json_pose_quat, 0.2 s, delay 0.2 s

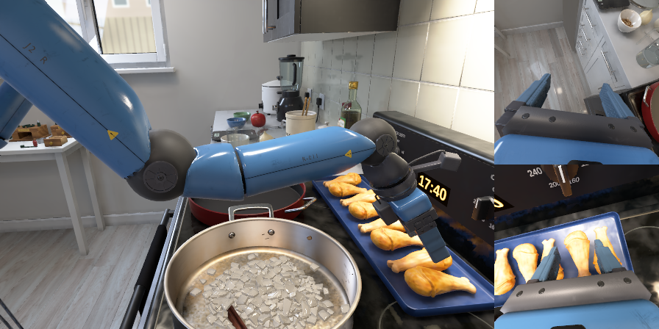R 519 -695 63, 29 -45 -84, -84 -54 0, 66. L 536 213 219, 66 10 -75, 16 -99 0, 94. Base. Camera -43 -671 388, 80 49 -34, 52 -86 -3
{"right": {"position": [0.519, -0.695, 0.063], "rotation": [0.133, 0.843, -0.460, 0.246], "gripper": 0.066}, "left": {"position": [0.536, 0.213, 0.219], "rotation": [0.028, -0.932, -0.073, -0.355], "gripper": 0.094}, "base": [0.000, 0.000, 0.000]}

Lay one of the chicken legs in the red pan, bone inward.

{"right": {"position": [0.530, -0.707, 0.038], "rotation": [0.132, 0.843, -0.460, 0.245]}}
